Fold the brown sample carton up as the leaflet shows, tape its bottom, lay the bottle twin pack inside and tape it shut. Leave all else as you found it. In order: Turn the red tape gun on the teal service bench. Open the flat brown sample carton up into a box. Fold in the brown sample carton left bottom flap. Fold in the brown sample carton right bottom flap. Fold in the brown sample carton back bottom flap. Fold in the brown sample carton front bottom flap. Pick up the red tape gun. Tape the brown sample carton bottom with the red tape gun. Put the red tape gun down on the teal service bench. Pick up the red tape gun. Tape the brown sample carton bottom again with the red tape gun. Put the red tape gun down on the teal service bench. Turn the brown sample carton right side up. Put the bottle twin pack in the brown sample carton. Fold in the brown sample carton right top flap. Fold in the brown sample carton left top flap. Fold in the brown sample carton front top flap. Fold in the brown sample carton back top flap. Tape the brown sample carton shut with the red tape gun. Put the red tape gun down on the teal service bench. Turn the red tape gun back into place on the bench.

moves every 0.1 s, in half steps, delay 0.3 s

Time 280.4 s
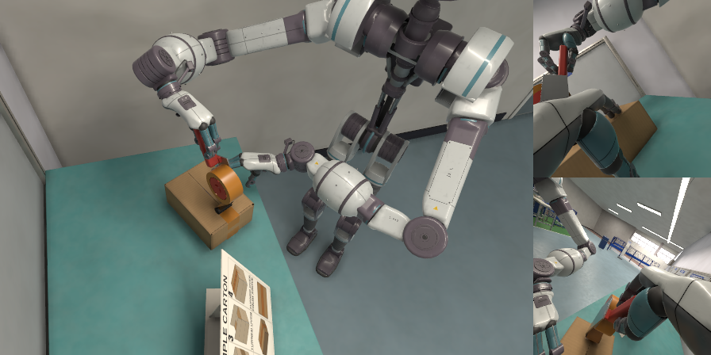C553 R483703430526594479562467429016t520538654i530575654m506576654e479707554 L501764452442581489580558514119t521514652i530368653m506368654e639727382

Li499503501m499503501
Rt504533488
Li500503501m499503501
Lm500504501
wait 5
Lm499504502
hold
hold
hold
hold
R496508501i500482493m500486494
R484508512 Lm500504501
R472508526
R461510537 Lm499504500
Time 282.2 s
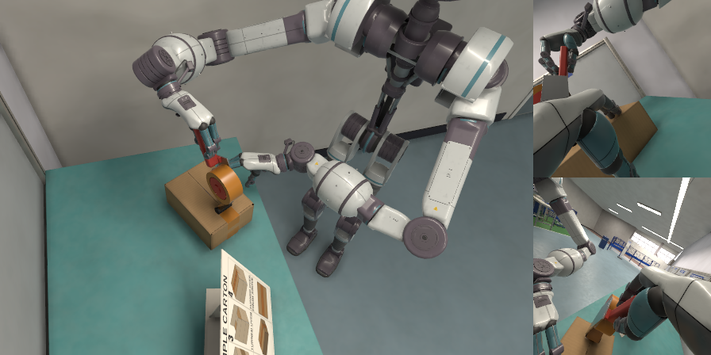C553 R483703430526594479562467429016t521538654i530575654m506576654e478707554 L501764452442581489579559514119t521514652i530370654m506369655e639727382

R456512544503500500500 L497512497
R451512547501500499500e502484540
R451514550501500499500e502482542
R446512554501500499500
R443512557501500499500 Lm500504501
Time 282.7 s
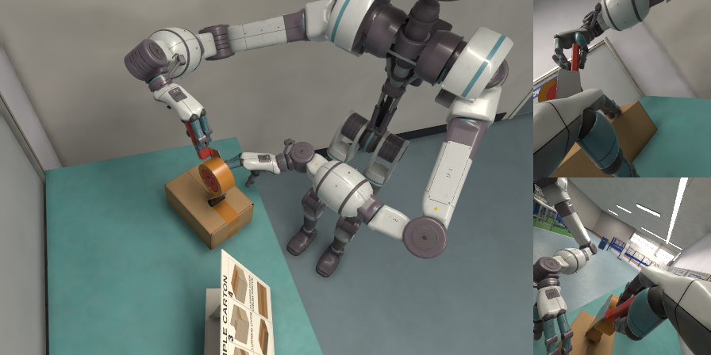C553 R475704438527594478562466429016t521538654i531575654m506576654e479705559 L501764452442581489579559514119t521514652i530370654m506370654e639727382

R440512559
R440510559501500501500
R440510559503500500500t505533487
R442512558503500500500e499476528
R442510558503500500500
